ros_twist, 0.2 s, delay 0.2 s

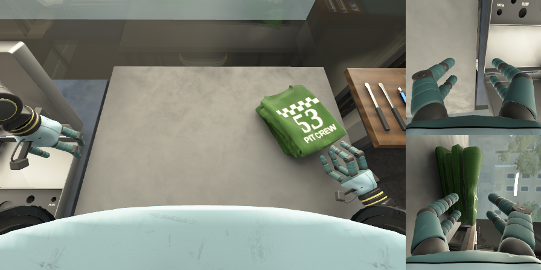R 328 -408 85, 91 40 -9, 8 3 100, 50, tips 18 -33 131, 19 33 131, -19 33 131, -19 -33 131. L 307 376 172, 0 8 -100, 0 100 8, 63, tips 19 40 131, 19 -40 131, -19 -40 131, -19 40 131. Base. Head 0 64. Camera 112 1 658, 44 0 -90, 0 -100 0

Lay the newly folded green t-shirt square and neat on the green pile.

right_twist: {linear: {x: -0.002, y: -0.003, z: 0.001}, angular: {x: 0.00, y: 0.00, z: 0.00}}
right_gripper: {position: 0.053}
right_thumb: {thumb_x: 0.000, thumb_y: 0.000, thumb_z: 0.000}
right_index: {index_x: 0.000, index_y: 0.000, index_z: 0.000}
right_middle: {middle_x: 0.000, middle_y: 0.000, middle_z: 0.000}
right_ring: {ring_x: 0.000, ring_y: 0.000, ring_z: 0.000}
left_twist: {linear: {x: 0.000, y: 0.000, z: 0.000}, angular: {x: 0.00, y: 0.00, z: 0.00}}
left_gripper: {position: 0.063}
left_thumb: {thumb_x: 0.000, thumb_y: 0.000, thumb_z: 0.000}
left_index: {index_x: 0.000, index_y: 0.000, index_z: 0.000}
left_middle: {middle_x: 0.000, middle_y: 0.000, middle_z: 0.000}
left_ring: {ring_x: 0.000, ring_y: 0.000, ring_z: 0.000}
cmd_vel: {linear: {x: 0.000, y: 0.000}, angular: {z: 0.00}}
head: {pan: 0.00, tilt: 0.00}
